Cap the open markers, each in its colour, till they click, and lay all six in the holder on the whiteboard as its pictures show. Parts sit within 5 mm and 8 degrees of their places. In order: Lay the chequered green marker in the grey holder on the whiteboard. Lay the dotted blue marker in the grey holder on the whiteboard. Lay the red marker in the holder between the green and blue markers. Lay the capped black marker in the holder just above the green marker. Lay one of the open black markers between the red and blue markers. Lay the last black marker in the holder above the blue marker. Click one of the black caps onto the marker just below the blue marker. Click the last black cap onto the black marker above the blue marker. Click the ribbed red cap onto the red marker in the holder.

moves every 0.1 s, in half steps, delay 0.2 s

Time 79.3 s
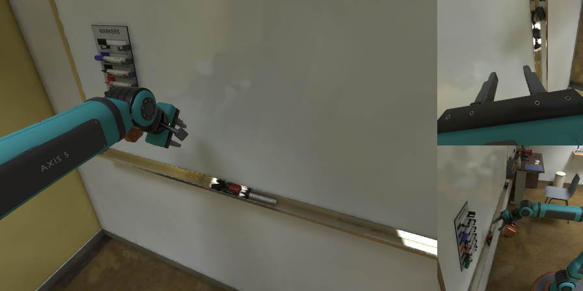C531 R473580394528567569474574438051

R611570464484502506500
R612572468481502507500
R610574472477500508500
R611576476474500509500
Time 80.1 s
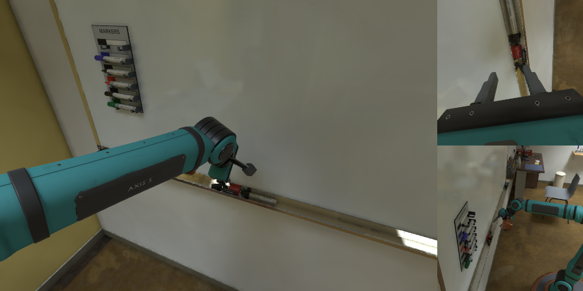C531 R512606382521582553469558425051

R579562492467500511500
R558546494474500509500
R538530497481500507500
R520514497489500503500
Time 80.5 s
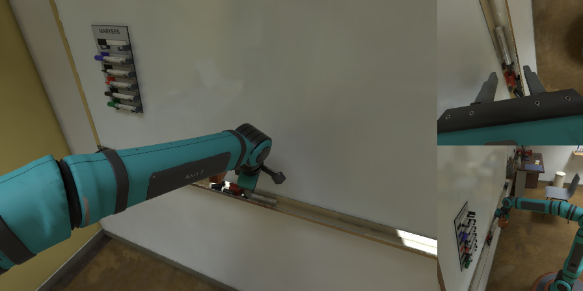C531 R529620380514592535464538415051

hold
R501500498
hold
hold
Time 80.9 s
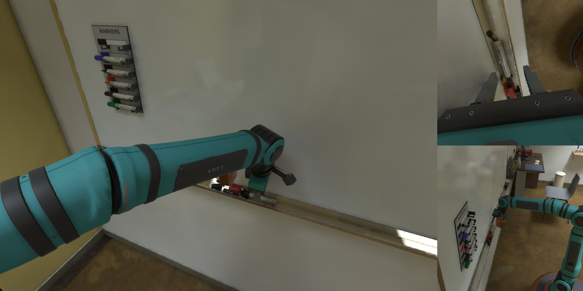C531 R535624380511596527463529412051

hold
hold
R498498501
R497498503
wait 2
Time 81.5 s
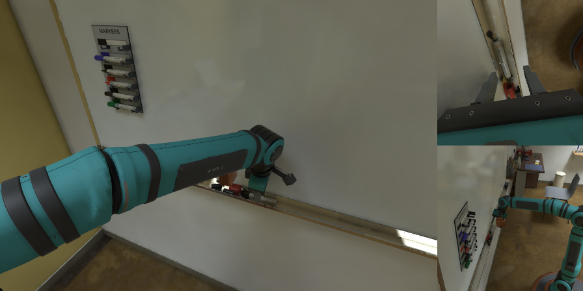C531 R535624380511596527463529412051

hold
R499518502
R503538505
R504554509
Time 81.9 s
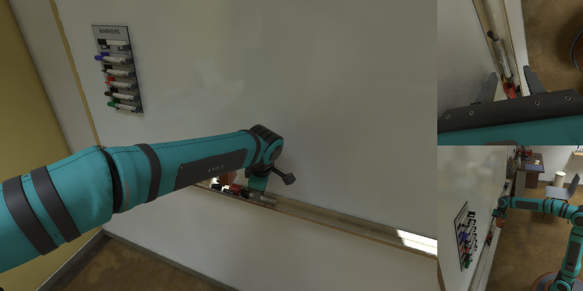C531 R535624380511596527463529412051

R504554509
R501544504
R498534499
R495522488
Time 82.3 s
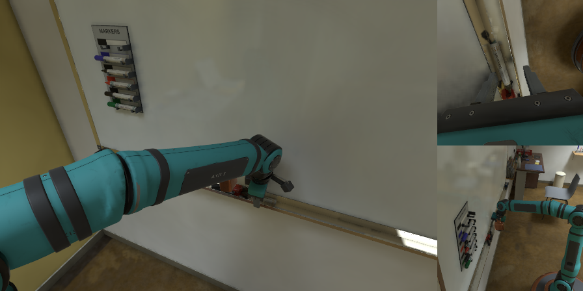C531 R535633382511596527463529412051

R490510478
R488506469
R488504469
R494486486
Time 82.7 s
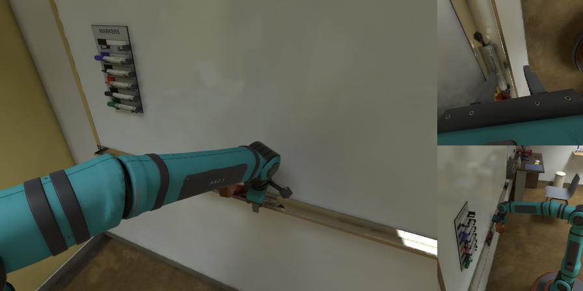C531 R535637380511595528463530412051

R501468504
R506458521
R510462524
R506478516
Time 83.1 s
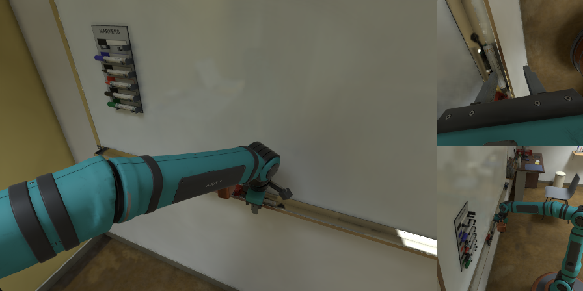C531 R534634378511596527463529412051

hold
hold
R498496499
hold
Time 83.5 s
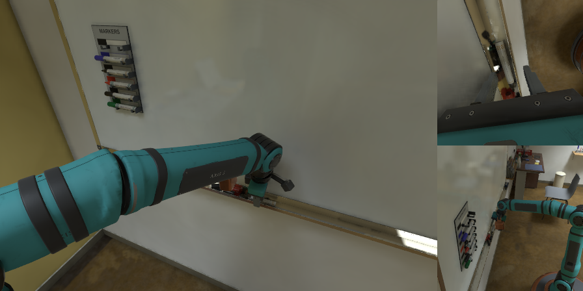C531 R535631381511596527463529412051

R500500500
R499512502
R501528504
R500538506
R502538507
R501528504
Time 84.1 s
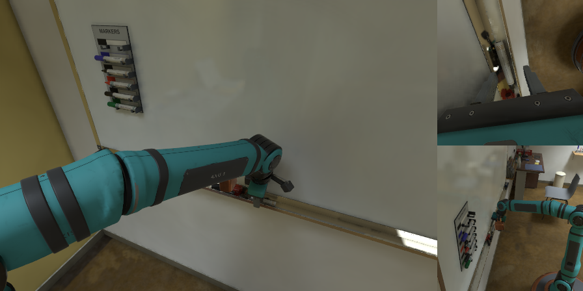C531 R535633382511596527463529412051

R500518500
R499510498
R499504498
hold
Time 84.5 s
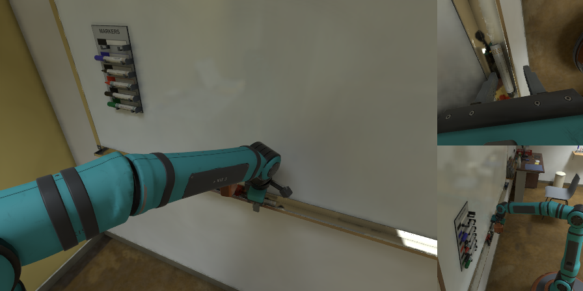C531 R536639383511596527463529412051

R498498499500500500467
hold
hold
hold
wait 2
